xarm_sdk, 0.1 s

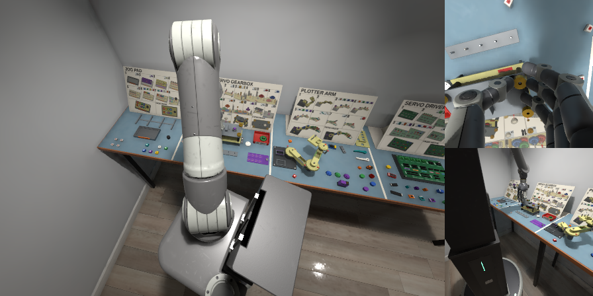R 306 -465 116, 4 0 -100, 100 -3 4, 19, tips 0 -20 175, 30 13 176, 0 23 179, -30 14 177. Base. Head -64 56. Camera -29 92 874, 25 -50 -83, -90 -44 0
arm.set_servo_cartesian([306.1, -464.8, 115.8, 177.9, -0.2, 88.2])
arm.set_gripper_position(109)
arm.move_thumb(0.0, -20.1, 175.0)
arm.move_index(30.3, 13.3, 176.4)
arm.move_middle(0.0, 22.6, 178.8)
arm.move_ring(-30.3, 14.0, 176.6)
base.move(0.0, 0.0, 0.0)
head.move(-64.0, 55.9)

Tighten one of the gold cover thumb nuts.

arm.set_servo_cartesian([306.5, -463.8, 115.7, 178.2, 0.1, 62.2])
arm.set_gripper_position(25)
arm.move_thumb(0.0, -13.2, 172.2)
arm.move_index(30.3, 13.0, 176.2)
arm.move_middle(0.0, 13.6, 176.5)
arm.move_ring(-30.3, 13.6, 175.9)
base.move(0.1, -0.2, 0.0)
